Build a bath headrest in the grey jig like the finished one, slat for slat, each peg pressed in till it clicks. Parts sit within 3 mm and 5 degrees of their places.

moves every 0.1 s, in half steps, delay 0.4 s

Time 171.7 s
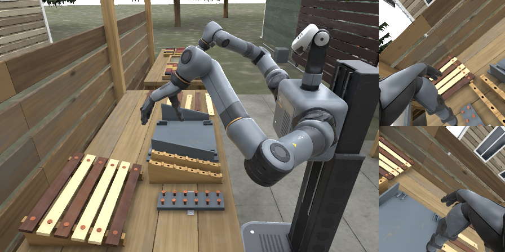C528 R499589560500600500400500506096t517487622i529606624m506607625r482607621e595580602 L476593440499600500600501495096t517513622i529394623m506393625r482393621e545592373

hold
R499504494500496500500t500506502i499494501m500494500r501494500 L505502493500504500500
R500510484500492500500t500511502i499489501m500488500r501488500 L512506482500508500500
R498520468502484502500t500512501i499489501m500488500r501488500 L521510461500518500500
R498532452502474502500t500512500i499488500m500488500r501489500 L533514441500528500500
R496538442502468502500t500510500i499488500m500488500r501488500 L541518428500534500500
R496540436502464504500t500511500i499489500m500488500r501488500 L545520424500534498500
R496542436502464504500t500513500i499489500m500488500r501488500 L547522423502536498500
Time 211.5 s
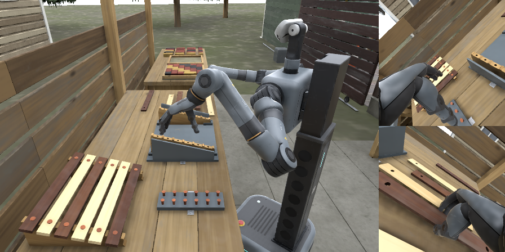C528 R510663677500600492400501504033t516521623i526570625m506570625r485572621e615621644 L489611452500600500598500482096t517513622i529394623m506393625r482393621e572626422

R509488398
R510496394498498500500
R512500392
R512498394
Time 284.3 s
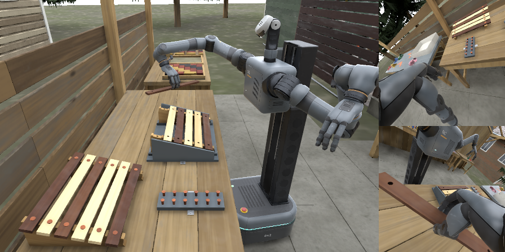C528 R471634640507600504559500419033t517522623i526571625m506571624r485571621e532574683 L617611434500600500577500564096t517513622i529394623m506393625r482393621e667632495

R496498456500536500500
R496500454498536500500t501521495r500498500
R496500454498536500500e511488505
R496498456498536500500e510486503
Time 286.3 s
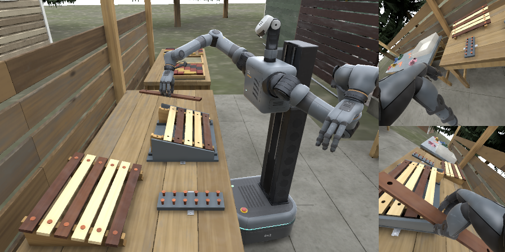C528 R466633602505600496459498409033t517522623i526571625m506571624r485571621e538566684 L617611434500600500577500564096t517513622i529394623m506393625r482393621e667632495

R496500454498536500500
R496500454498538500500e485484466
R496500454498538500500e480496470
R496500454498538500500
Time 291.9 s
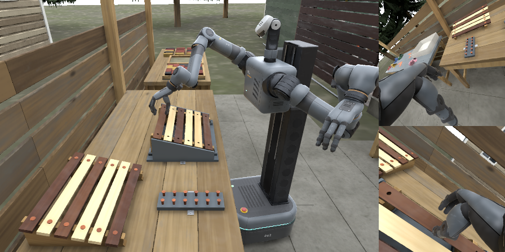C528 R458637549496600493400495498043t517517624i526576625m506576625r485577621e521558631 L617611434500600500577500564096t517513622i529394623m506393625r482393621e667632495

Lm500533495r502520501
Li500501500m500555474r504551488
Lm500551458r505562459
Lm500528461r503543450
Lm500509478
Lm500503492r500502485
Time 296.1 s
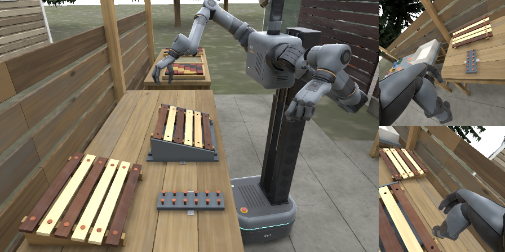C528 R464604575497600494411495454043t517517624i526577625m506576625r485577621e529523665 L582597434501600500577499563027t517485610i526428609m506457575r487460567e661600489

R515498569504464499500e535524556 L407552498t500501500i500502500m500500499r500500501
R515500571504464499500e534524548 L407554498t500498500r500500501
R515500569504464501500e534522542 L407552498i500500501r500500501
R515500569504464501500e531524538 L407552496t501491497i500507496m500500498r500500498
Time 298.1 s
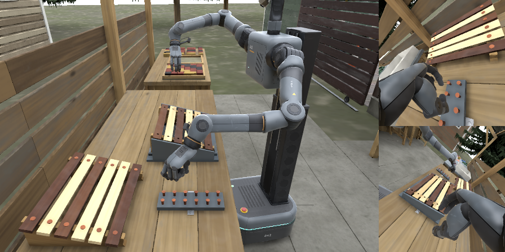C528 R478604638499600500502500400043t517517624i526577625m506576625r485577621e553538697 L480655433500600500579500561010t517473608i526435609m506457575r487460567e586607470

L502506498500500500500
hold
hold
L500500500
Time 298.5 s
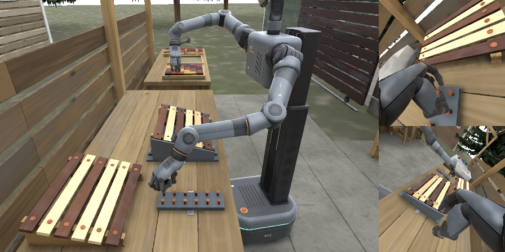C528 R478604638499600500502500400043t517517624i526577625m506576625r485577621e553538697 L473666433500600500579500561010t517473608i526435609m506457575r487460567e579609475

hold
hold
L496512502
L493524507
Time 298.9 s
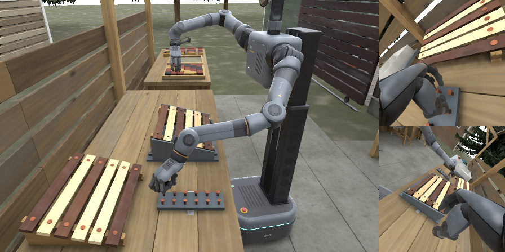C528 R478604638499600500502500400043t517517624i526577625m506576625r485577621e553538697 L473666433500600500580500561010t517473608i526435609m506457575r487460567e579609475

L495528507
L498526502
L500516500
L500504500
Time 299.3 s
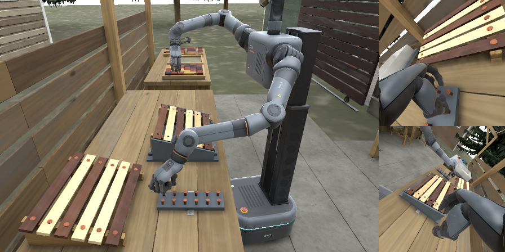C528 R478604638499600500502500400043t517517624i526577625m506576625r485577621e553538697 L472668433500600500579500561010t517473608i526435609m506457575r487460567e577610476

hold
Lt501497500i500503500
Lt500495500i499505500
hold
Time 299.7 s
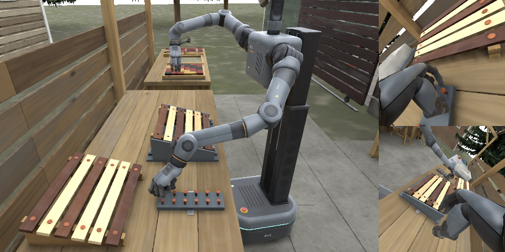C528 R478604638499600500502500400043t517517624i526577625m506576625r485577621e553538697 L472672433500600500579500561010t517473608i526435609m506457575r487460567e576610477

Li500505500
Li499505500
Lt500498500i499505500
Lt501500499i500501499m500500499
Lt501498498i500501498m500500497r500500498
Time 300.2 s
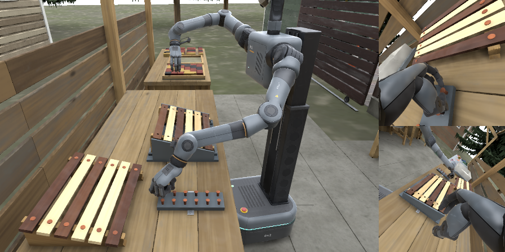C528 R478604638499600500502500400043t517517624i526577625m506576625r485577621e553538697 L472672434500600500579500561003t517468608i525440609m506457575r487460567e576610477

Lr500500497
Lt501495499i500504499m500500497r500500497
Lt500496499m500500497r500500497
Lm500500497r500500497
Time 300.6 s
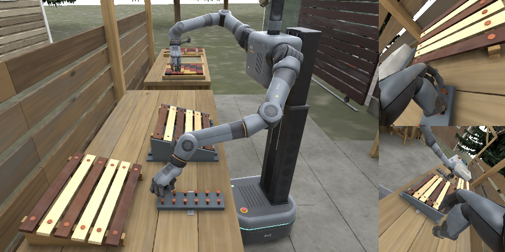C528 R478604638499600500502500400043t517517624i526577625m506576625r485577621e553538697 L472672434500600500579500561002t517469608i525443609m506457575r487460567e576610477

Lm500500497
L500500500t501497499r500499498
L500486500500502500500
L503466506
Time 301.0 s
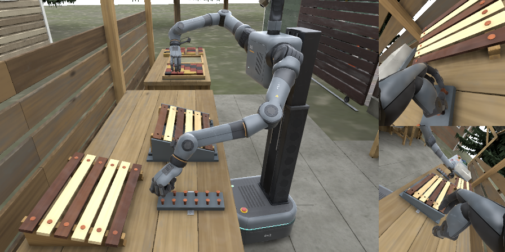C528 R478604638499600500502500400043t517517624i526577625m506576625r485577621e553538697 L472672434500600500579500561001t517467607i525443609m506456570r487460563e576610477

L512448531500504502500
L520440560500508502500
L527440581498510502500
L530446593498512500500e554502483
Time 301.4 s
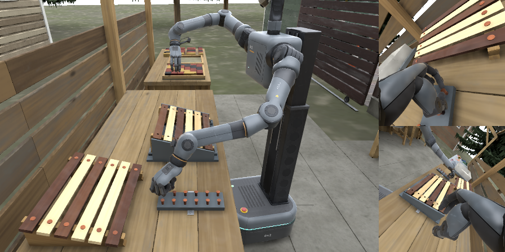C528 R478604638499600500502500400043t517517624i526577625m506576625r485577621e553538697 L472670434500600500580500560001t517467608i525444609m506456568r487459560e578610476

L533450597500512500500
L530454595500512500500
L531456597498514502500
L531458599498516502500
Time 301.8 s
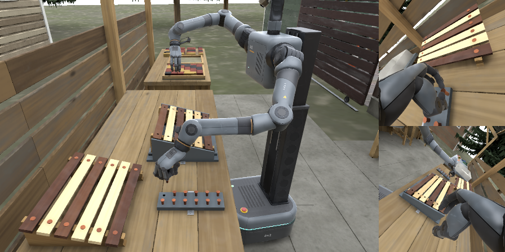C528 R478604638499600500502500400043t517517624i526577625m506576625r485577621e553538697 L477657447498600499583502555001t517467608i525444609m506456568r487459560e590611472

L533462599498520502500
L533468601498526502500
L533478601498532502500e524496495
L533488601497534504500e524496495
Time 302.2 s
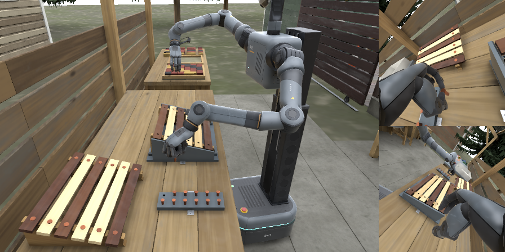C528 R478604638500600500502500400043t517517624i526577625m506576625r485577621e553538697 L484647468496600497588505547001t517467608i525444609m506456568r487459560e598612471

L530496595497536504500
L530500589497538504500
L529500587497538504500
L527500587497538506500
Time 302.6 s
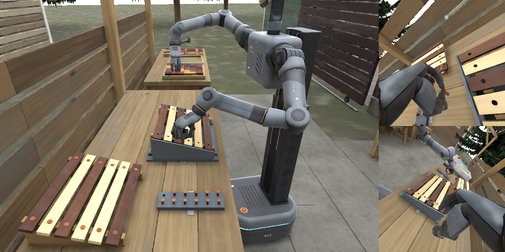C528 R478604638499600500502500400043t517517624i526577625m506576625r485577621e553538697 L491641490493600496596508527001t517467608i525444609m506456568r487459560e603612470

L527500587497538506500
L529502587497536504500
L530502591497536504500
L530502593499538504500
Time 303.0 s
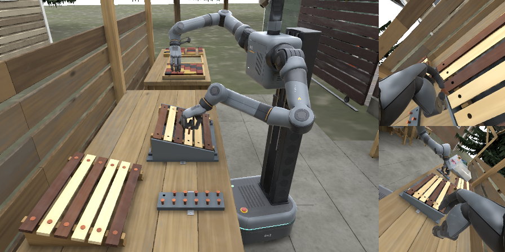C528 R478604638499600500502500400043t517517624i526577625m506576625r485577621e553538697 L497641510488599495599512499001t517467608i525444609m506456568r487459560e607612470

L533504597499536504500
L535506602497532504500
L534508605497526504500
L533512603499522504500
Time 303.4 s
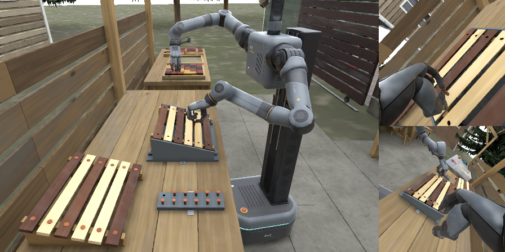C528 R478604638499600500502500400043t517517624i526577625m506576625r485577621e553538697 L504641530482598496595516472001t517467608i525444609m506456568r487459560e606613471

L534516605500518502500
L533516603500514502500
L533516603498514502500
L533518601498514502500e468532552
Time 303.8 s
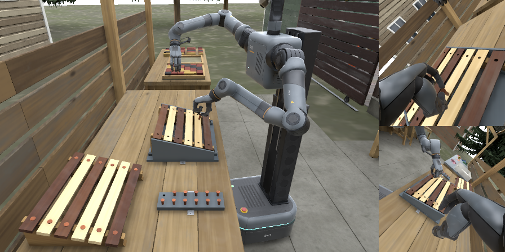C528 R478604638499600500502500400043t517517624i526577625m506576625r485577621e553538697 L511643552478598498585518451001t517467608i525444609m506456568r487459560e601620477

L528522593500512500500
L520528576500510500500
L508532545
L500534518
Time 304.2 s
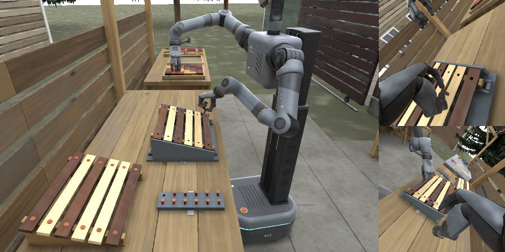C528 R478604638499600500502500400043t517517624i526577625m506576625r485577621e553538697 L518646575476597499579519441001t517467608i525444609m506456568r487459560e595628489

L498522502
L500508498500502500500
hold
hold
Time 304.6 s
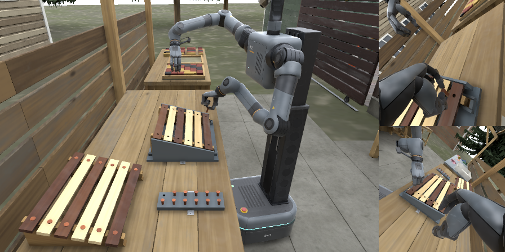C528 R478604638499600500502500400043t517517624i526577625m506576625r485577621e553538697 L522653588476597500575519437001t517467608i525444609m506456568r487459560e593632496

hold
L498510502502500500500
L496520502504500499500
L492520501
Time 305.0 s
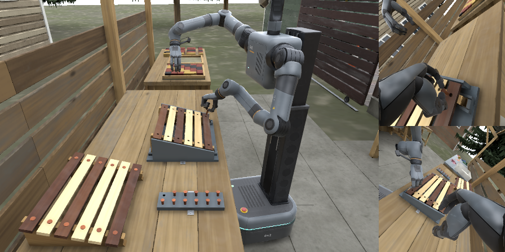C528 R478604638499600500502500400043t517517624i526577625m506576625r485577621e553538697 L522655588476597500574519436001t517467608i525444609m506456568r487459560e593632496

L490516499
L492516499
L494518499498500500500
L496520499
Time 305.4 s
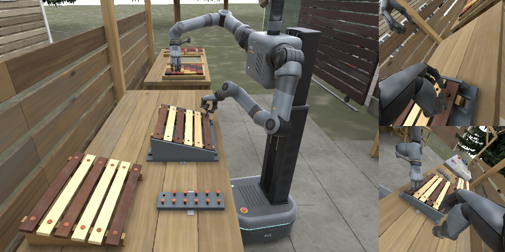C528 R478604638499600500502500400043t517517624i526577625m506576625r485577621e553538697 L521658589476597501575519436001t517467608i525444609m506456568r487459560e594632496

L494526499
L492530497
L494530497
L494528497
